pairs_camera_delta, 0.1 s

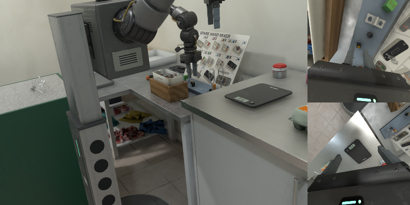R 227 -302 1163, 12 92 36, -2 -36 93, 110. L 206 -150 1639, 12 92 36, 82 -30 49, 27. Base. Camera 568, -12 -92 -36

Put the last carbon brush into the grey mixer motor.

R: position x=+1 y=+0 z=+0 | L: position x=+2 y=+6 z=+2 rotation rx=+0.0 ry=-0.2 rz=-0.1 | base forward=+0 left=+0 turn_left=+0.0
